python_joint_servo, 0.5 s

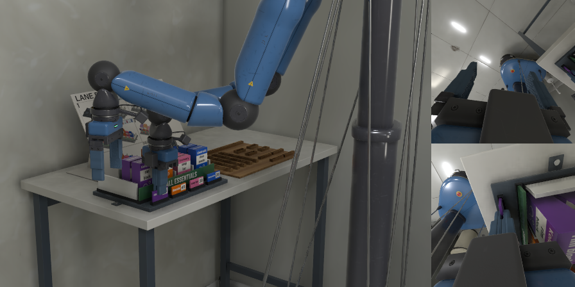R joints -37 19 64 -1 -83 -29, 457 63 43, 2 -1 -100, 91 -41 3, 4. L joints 15 13 97 0 -110 -15, 495 328 175, 0 0 -100, 0 -100 0, 94. Torso joints 832. Base. Camera -153 1758 640, 25 -94 -25, -97 -26 0
right.servo_j([-0.648, 0.338, 1.123, -0.026, -1.451, -0.501])
right.gripper.move(0.004)
left.servo_j([0.264, 0.228, 1.699, 0.000, -1.923, -0.264])
left.gripper.move(0.094)
torso.move(0.832)
base.move(0.000, 0.000, 0.000)

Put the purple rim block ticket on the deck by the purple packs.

right.servo_j([-0.647, 0.344, 1.084, -0.026, -1.416, -0.502])
right.gripper.move(0.000)
